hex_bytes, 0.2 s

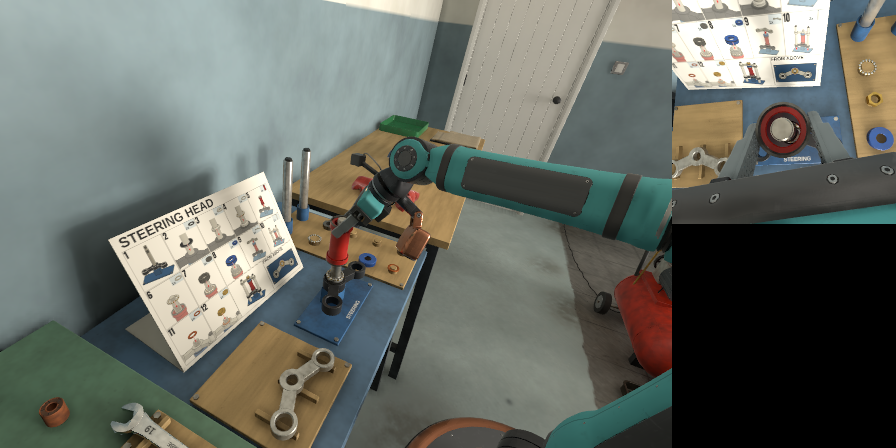R 58 407 661, -55 82 18, 31 0 95, 54. Camera 642, 6 52 85, 99 -11 0

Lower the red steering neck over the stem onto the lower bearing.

77A8038D18008008009AB
